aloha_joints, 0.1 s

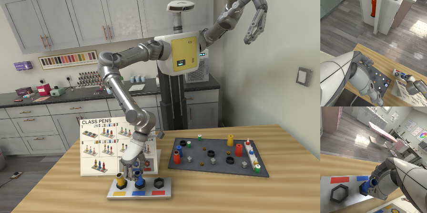R joints 60 76 -90 74 -124 56 -77, 596 -617 77, 1 0 -100, 36 -93 0, 21, tips 15 29 134, 25 68 135, 7 67 135, -11 47 60. L joints 110 2 -31 34 71 -101 82, 693 -204 585, -42 -54 -73, -79 -17 59, 104, tips 9 10 133, 25 -112 135, 6 -113 135, -11 -113 131. Torso joints 895. Base. Camera 1109 -708 593, -83 38 -40, 46 88 -12
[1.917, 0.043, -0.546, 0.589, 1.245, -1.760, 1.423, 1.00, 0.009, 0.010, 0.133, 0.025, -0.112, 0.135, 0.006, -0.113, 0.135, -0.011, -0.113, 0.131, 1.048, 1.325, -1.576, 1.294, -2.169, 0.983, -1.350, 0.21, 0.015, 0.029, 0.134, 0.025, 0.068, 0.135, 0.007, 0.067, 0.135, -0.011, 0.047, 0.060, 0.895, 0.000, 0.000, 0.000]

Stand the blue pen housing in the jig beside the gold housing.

[1.917, 0.043, -0.546, 0.589, 1.245, -1.760, 1.423, 1.00, 0.009, 0.010, 0.133, 0.025, -0.112, 0.135, 0.006, -0.113, 0.135, -0.011, -0.113, 0.131, 1.038, 1.313, -1.577, 1.283, -2.176, 0.973, -1.341, 0.06, 0.014, 0.046, 0.129, 0.024, 0.059, 0.132, 0.007, 0.059, 0.132, -0.011, 0.047, 0.060, 0.895, 0.000, 0.000, 0.000]
